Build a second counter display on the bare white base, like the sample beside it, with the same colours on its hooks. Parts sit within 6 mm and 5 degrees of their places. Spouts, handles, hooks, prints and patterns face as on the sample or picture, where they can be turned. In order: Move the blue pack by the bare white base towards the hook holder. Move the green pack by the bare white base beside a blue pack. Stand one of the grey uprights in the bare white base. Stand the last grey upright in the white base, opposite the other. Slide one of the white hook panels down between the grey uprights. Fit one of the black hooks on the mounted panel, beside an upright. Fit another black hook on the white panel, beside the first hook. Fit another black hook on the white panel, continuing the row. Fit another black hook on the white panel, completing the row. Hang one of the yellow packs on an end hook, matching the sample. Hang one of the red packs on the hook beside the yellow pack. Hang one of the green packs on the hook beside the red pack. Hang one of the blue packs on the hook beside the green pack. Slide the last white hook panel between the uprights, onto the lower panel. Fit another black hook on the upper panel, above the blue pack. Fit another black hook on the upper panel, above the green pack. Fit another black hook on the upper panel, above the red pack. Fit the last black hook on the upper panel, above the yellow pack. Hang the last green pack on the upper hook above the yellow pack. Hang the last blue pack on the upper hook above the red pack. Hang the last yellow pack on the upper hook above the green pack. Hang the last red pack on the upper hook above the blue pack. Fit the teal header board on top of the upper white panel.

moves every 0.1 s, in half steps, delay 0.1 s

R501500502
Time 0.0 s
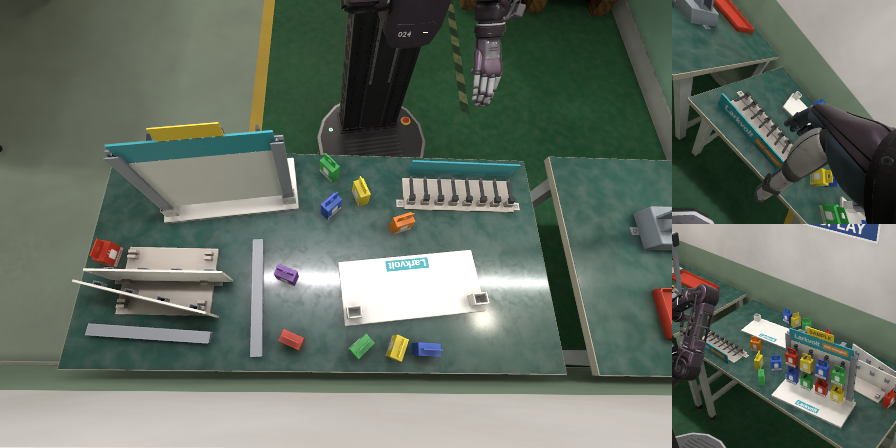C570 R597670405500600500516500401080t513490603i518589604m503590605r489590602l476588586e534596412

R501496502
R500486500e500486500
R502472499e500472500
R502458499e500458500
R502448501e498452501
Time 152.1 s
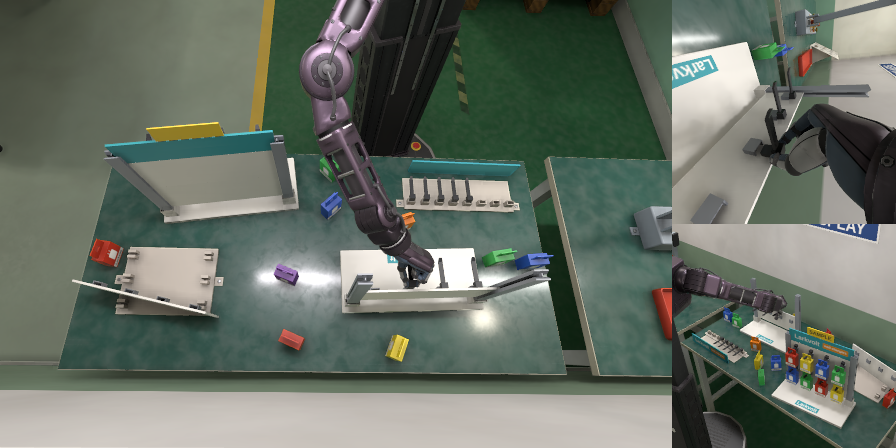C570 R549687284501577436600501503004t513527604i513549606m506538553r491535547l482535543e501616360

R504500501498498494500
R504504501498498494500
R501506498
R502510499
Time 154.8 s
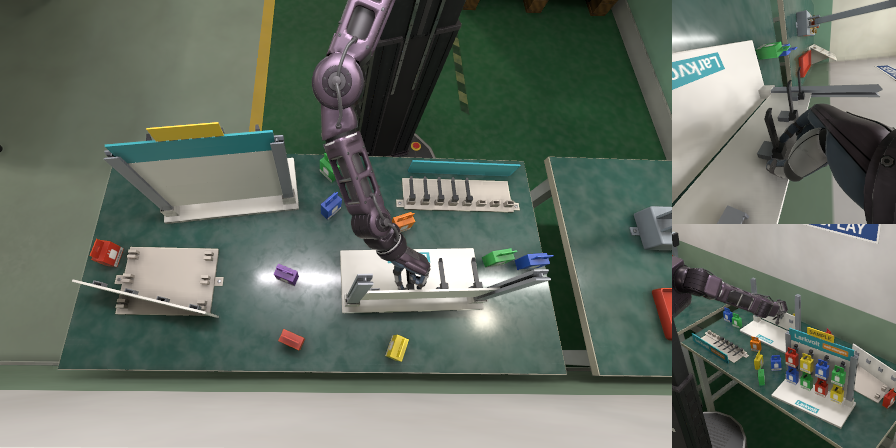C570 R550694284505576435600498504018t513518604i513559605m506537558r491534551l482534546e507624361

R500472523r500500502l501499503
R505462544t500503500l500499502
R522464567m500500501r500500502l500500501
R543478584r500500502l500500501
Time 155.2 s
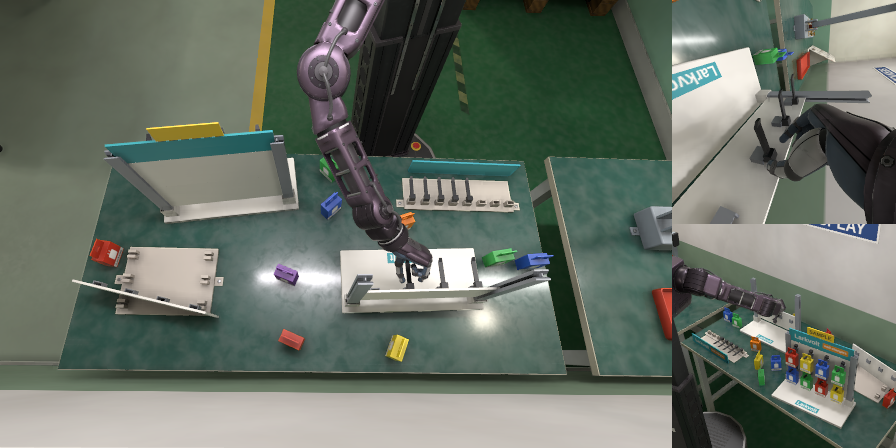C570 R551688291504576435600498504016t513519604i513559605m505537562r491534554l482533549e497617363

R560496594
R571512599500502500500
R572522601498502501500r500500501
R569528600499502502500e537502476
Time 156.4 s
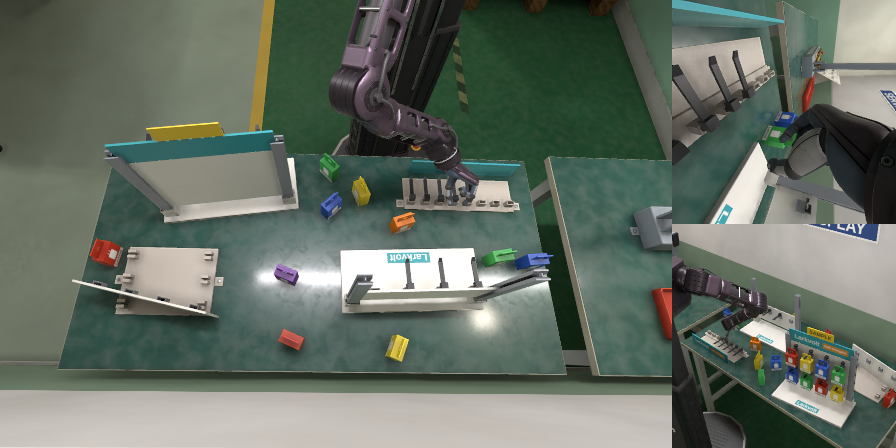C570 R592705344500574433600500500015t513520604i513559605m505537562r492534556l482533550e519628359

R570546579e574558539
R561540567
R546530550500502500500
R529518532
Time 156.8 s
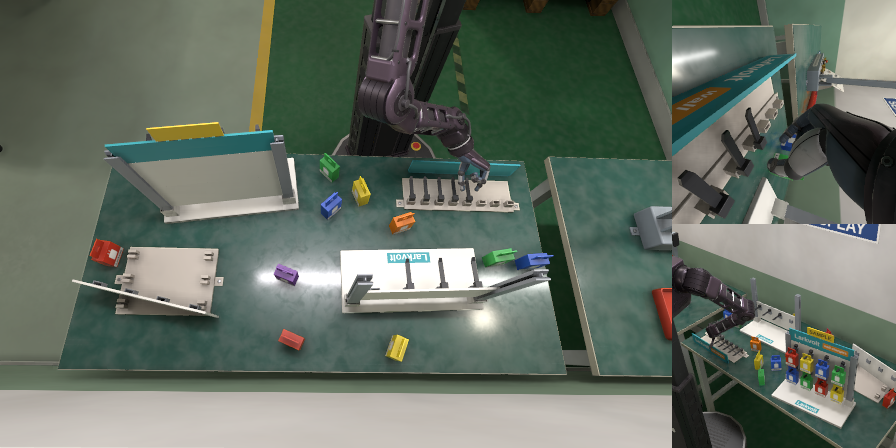C570 R603713357500574432600499499015t513520604i513559605m505537562r492534556l482533550e532638367

R514508515
hold
hold
R500500500
R501504498
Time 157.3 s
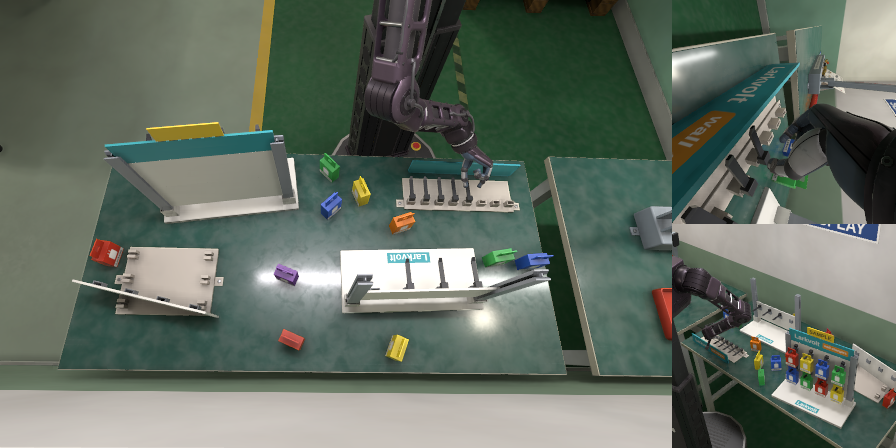C570 R605714359500574432600499499015t513520604i513559605m505537562r492534556l482533550e534639368

R500516485
R501530471499500502500
R499536465
R501534471
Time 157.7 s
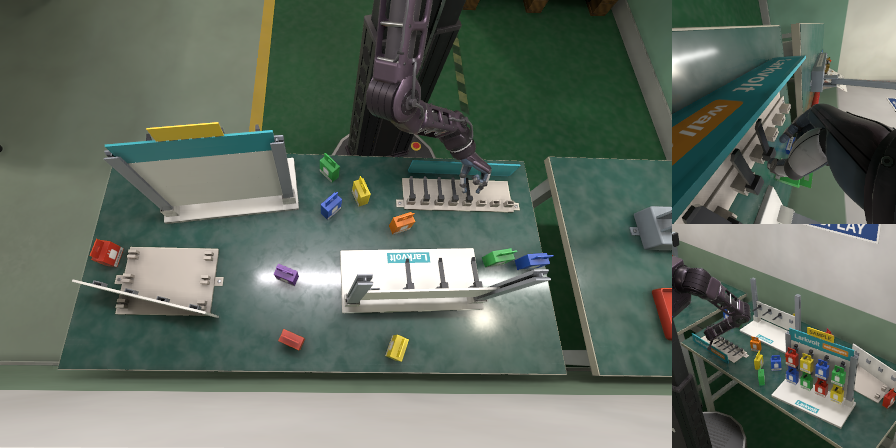C570 R605720354499573432600500499015t513520604i513559605m505537562r492534556l482533550e535640369

R500520484
hold
R502500499
hold
R502500501
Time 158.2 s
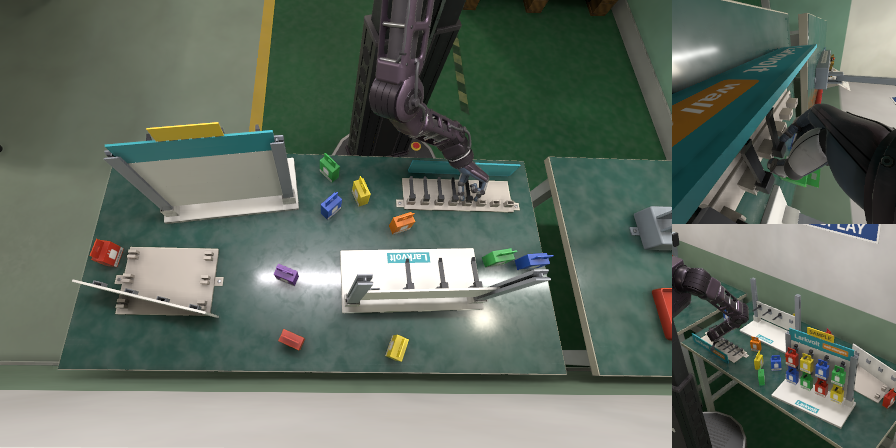C570 R605722352499573432600500499015t513520604i513559605m505537562r492534556l482533550e536641370

Rt500504500i500496500
hold
Rt500504500i500495500
Rt500504500i500495500
Ri500495500
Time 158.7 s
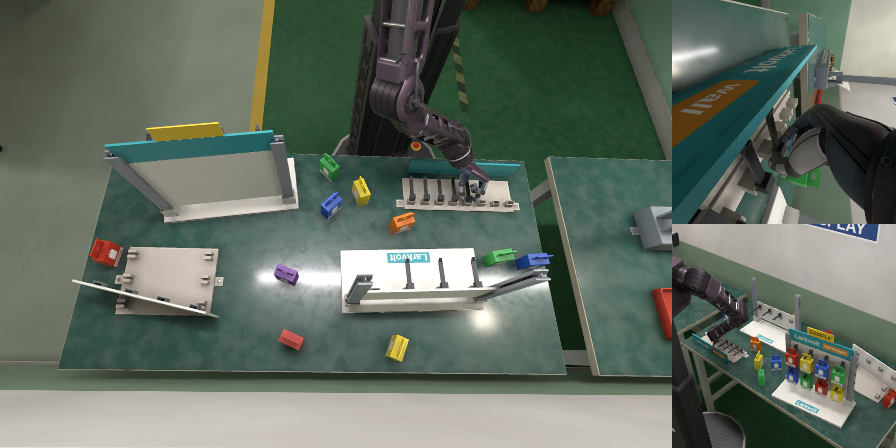C570 R605722352499573432600500499009t513524604i513555605m505537562r492534556l482533550e536641370

Rt500504500i500495500
Rt500504500i500499500
Rt500505499i501494498
Rt501513495i502485494m500500498r500500498l500500498
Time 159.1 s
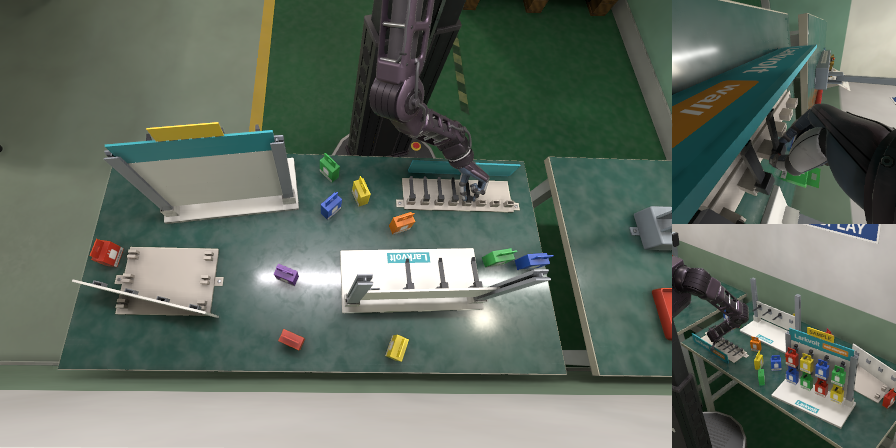C570 R605722352499573432600500499005t513527605i513552606m505537562r492534556l482533550e536641370

Rt502521491i504477490m500500497l501500498
R502488501t502522491i504477490r500500497
R501468502t502522491m500500497l501501498e490482478
R493448496r500500498
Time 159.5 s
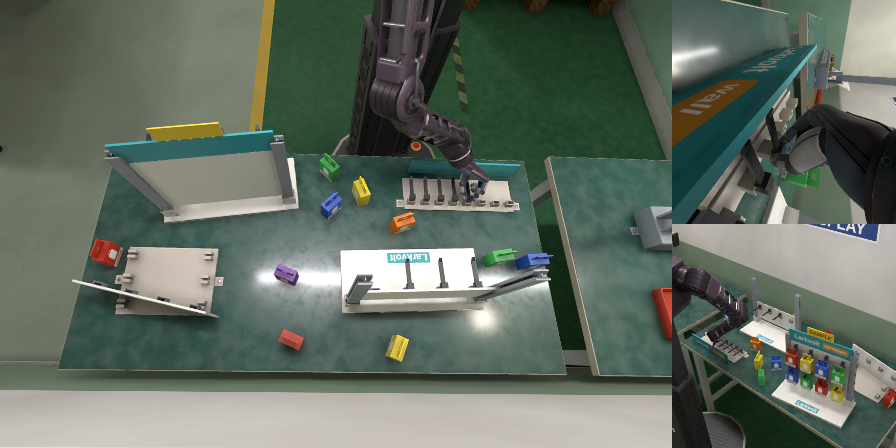C570 R605719352499573432600500499003t513528604i514550605m505537559r492534553l483533548e536639368

R480440487m500500497r500500498l500500498
R462442475t503522491r500500498l500500498
R445456465500498500500
R433466456m500500498r500500498l500500498e435454472
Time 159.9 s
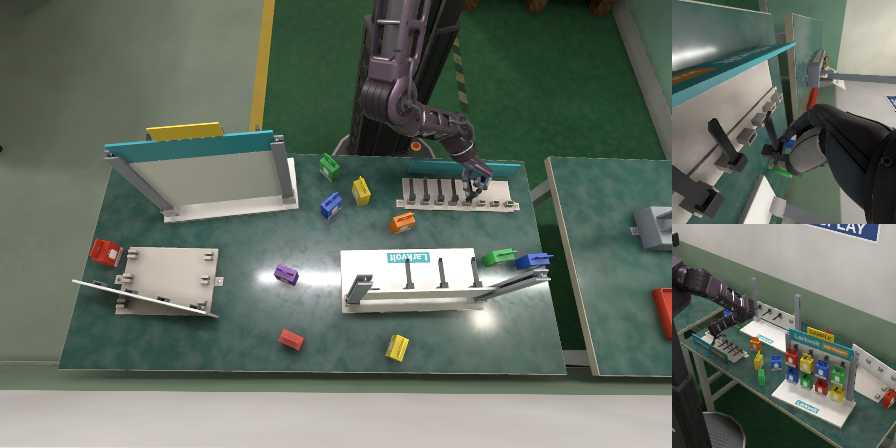C570 R600710349499573432600500499003t512528604i515550605m505537556r492534551l482533546e526632362

R430470454502498499500e436454475
R430470454e435454482
R430470454t505522491m500500498r500501498l500501499e433454489
R430472452e436454494
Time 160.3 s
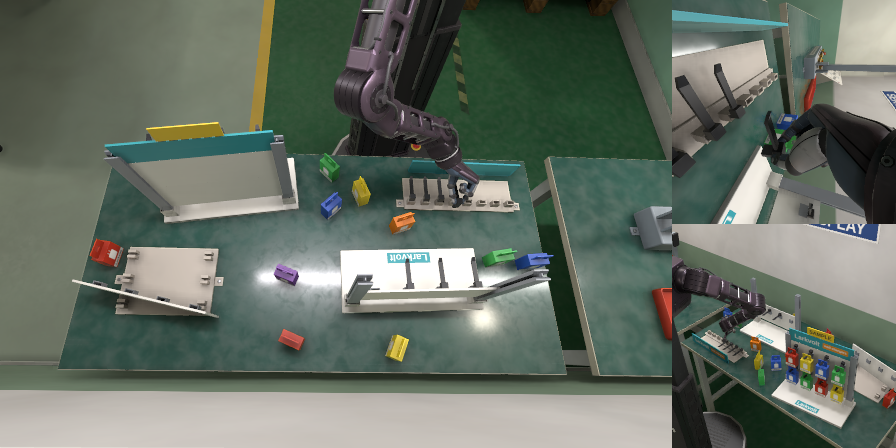C570 R586704340500574433600500500003t512528604i515550605m505537555r492534549l482533544e513623358

R430472452501500502500
R428472453
R430472452502500501500
R430474452502500501500
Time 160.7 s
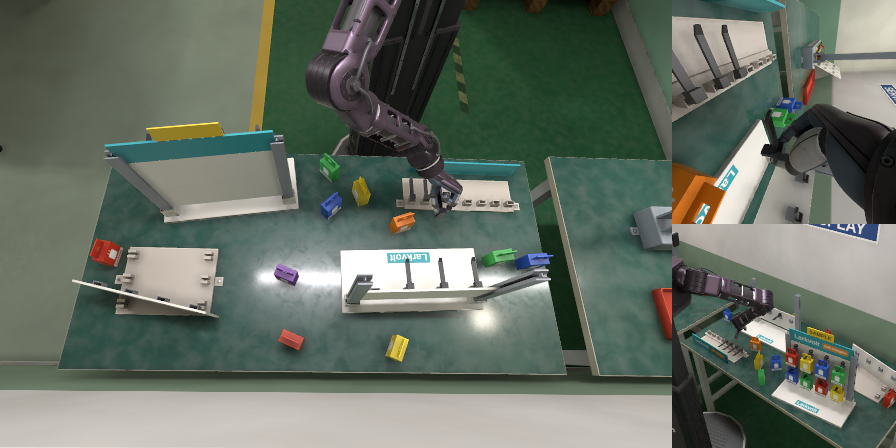C570 R571698330499574433600501500003t513528604i515550605m505537553r492535548l482534543e501614358

R429476450503500503500e454458508
R431480448502500506500e462462506
R432488445504500507500e470468506
R435494442504500509500
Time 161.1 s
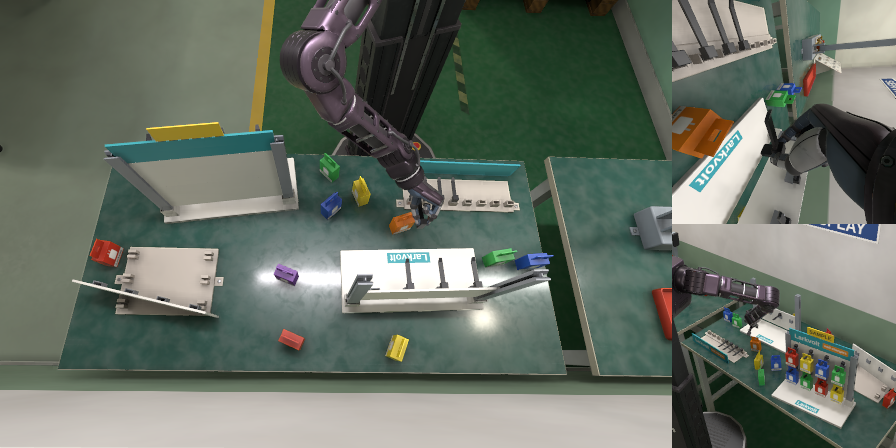C570 R557694320498576435600503500003t513528604i515550605m505537553r492535548l482534543e493607360

R438496438504500509500t506522491m500501499r500501499l500501499
R444492436503500505500
R448484435502500499500
R450476436499500496500
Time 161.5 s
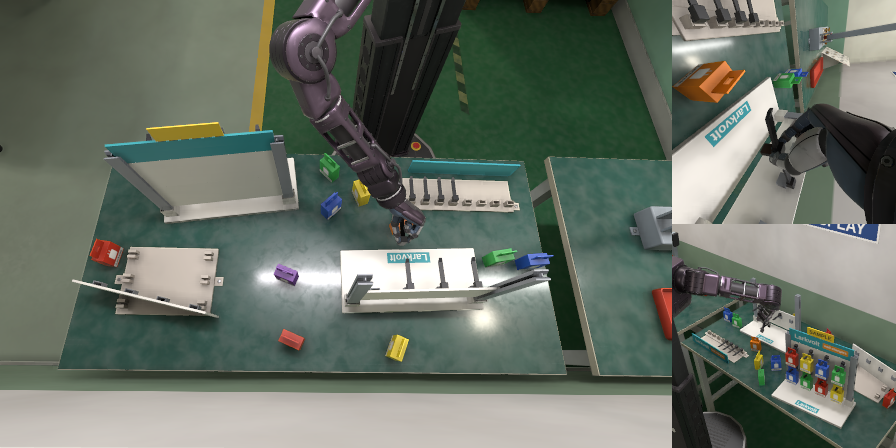C570 R545693308495577437600507501004t515528604i515550605m505538552r492535547l482535543e490607363

R451472438496500493500
R454472435494500491500t501522491r499501500
R457478431496498491500
R462486427
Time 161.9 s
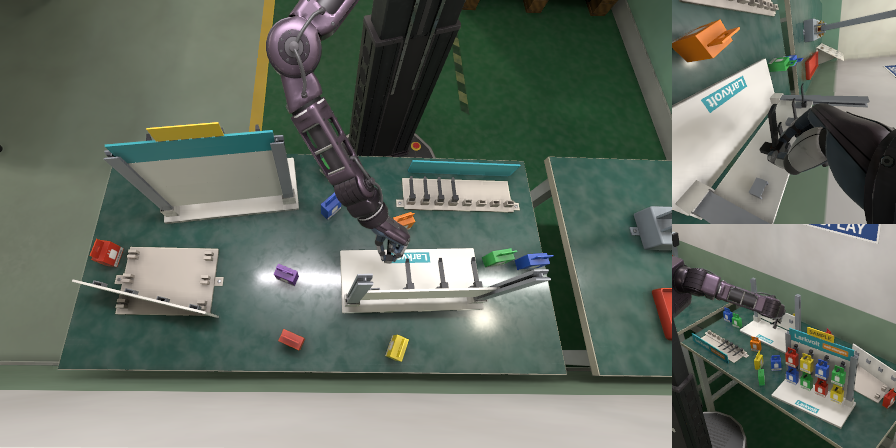C570 R534688294499576435600502501003t517528604i515550605m505538552r491536547l482535543e489616370

R471496435501498496500
R481498451
R492500475
hold
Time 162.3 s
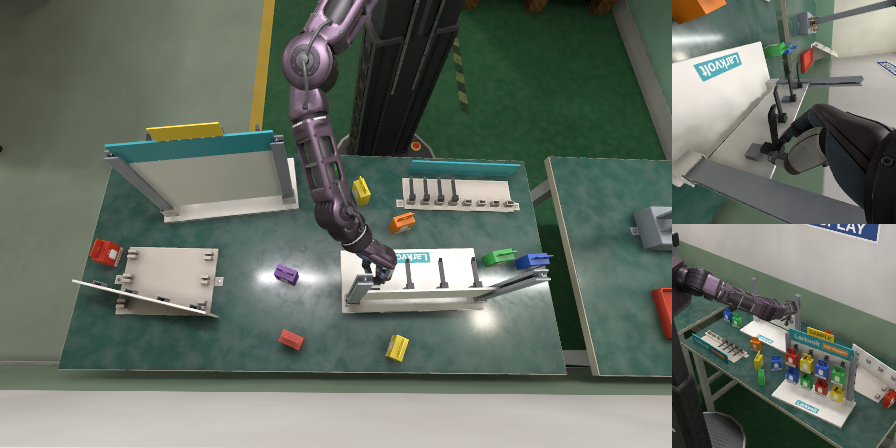C570 R530688284502577436600500503003t516528604i515550605m505538552r491536547l481535543e496620366

Rt500522491
hold
hold
hold
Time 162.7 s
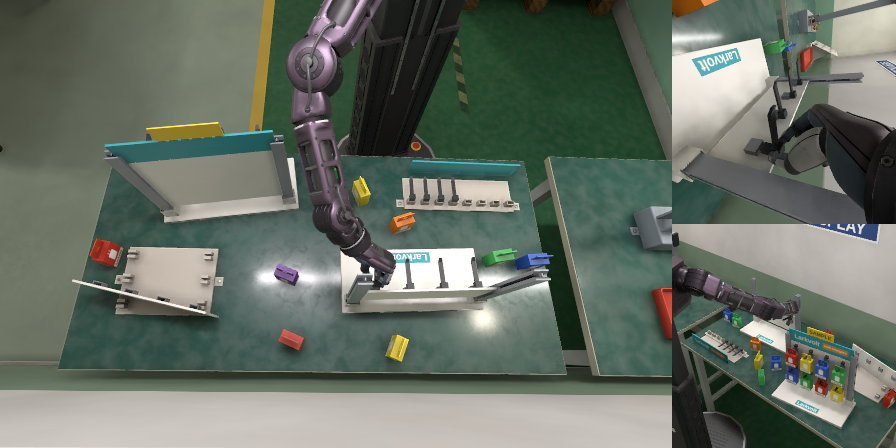C570 R529688284502577436600500502003t515528604i515550605m505538552r491536547l481535543e496620366

hold
R503496503
hold
hold
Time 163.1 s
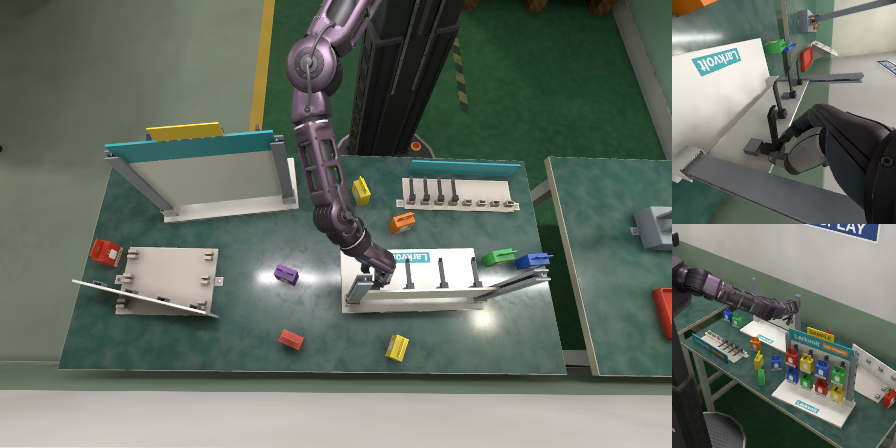C570 R530688284501577436600500502003t515528604i515550605m505538552r491536547l481535543e496620366

hold
R502498501500498500500
R502498501499494502500
R502498499497492503500
R502498499495492503500
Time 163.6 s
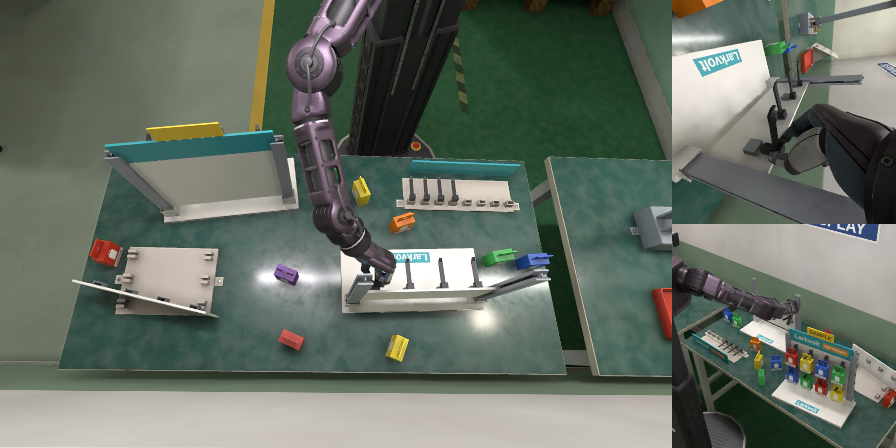C570 R530688284503576435600501505003t515528604i515550605m505538552r491536547l481535543e496620366

R502498499495492503500
R502500499497492503500
R501502498499494502500
R501506498t500522491
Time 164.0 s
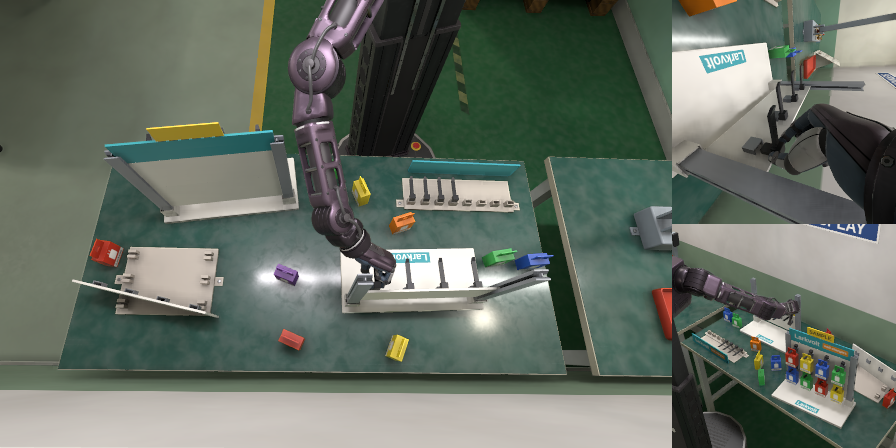C570 R530688283505575434599503510003t515528604i515550605m505538552r491536547l481535543e498620365

R502510499
R502512501
R502514501
R502512501
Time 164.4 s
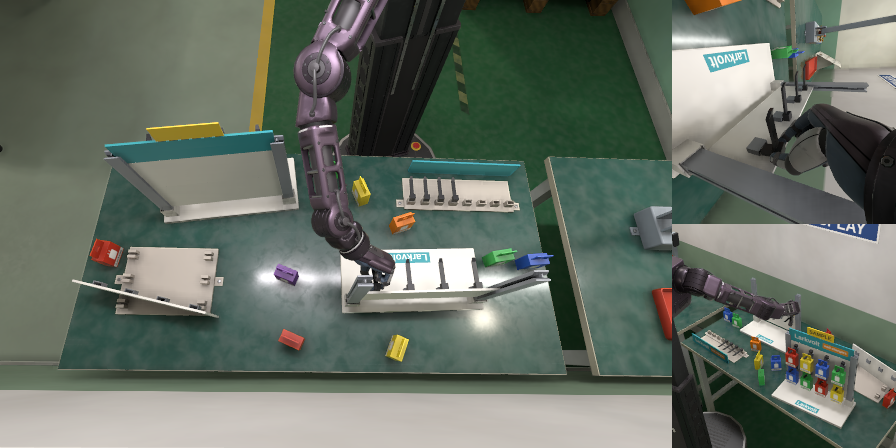C570 R530690283505575434599503511003t513528604i515550605m505538552r491536547l481535543e500622364

R502510501
R501512502
R501512502
R501512502
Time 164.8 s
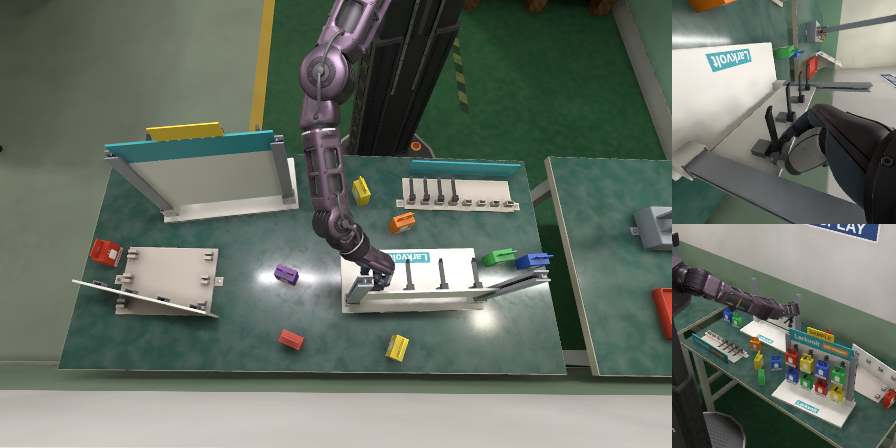C570 R530693283505574433599503511003t514528604i514551606m505538552r491536547l481535543e502623364

R502512501
hold
R502504501
hold
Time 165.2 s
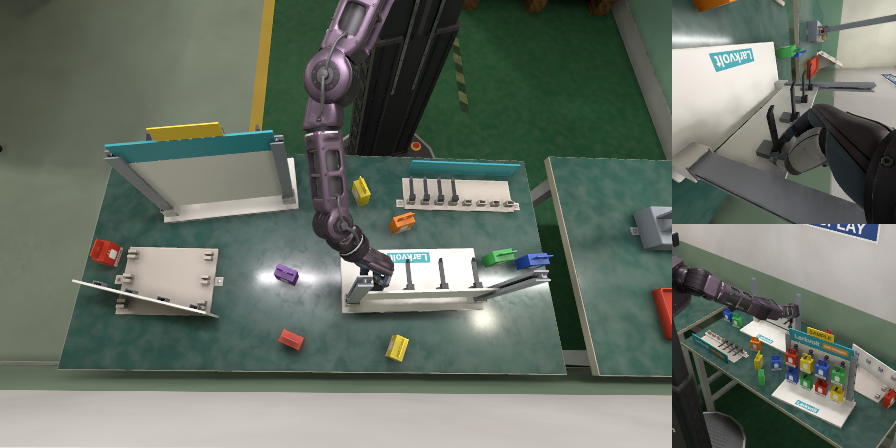C570 R530694283504574433599503510003t514528604i514551606m505538552r491536547l481535543e504624364

hold
R502498501500500500500
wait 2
R501500502
R502498501
R502498501
hold
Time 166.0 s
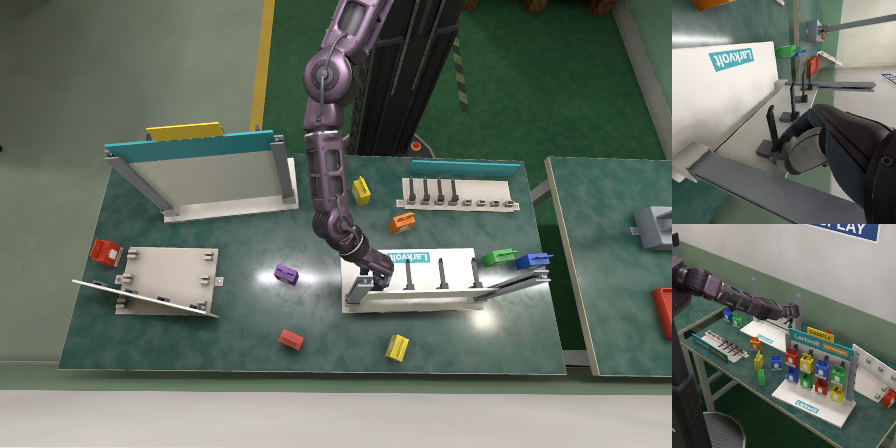C570 R530694283504574433599503510003t514528604i514551606m505538552r491536547l481535543e504624364

hold
Rt501515495i502483493
Rt500504499i500495499
Rt500499500i500501500
Rt500497500i500503500
Rt500495500i500505500
Rt499493500i499506499m500499504r500500503l500499501
Rt498493500m500498506r500498505l501498504
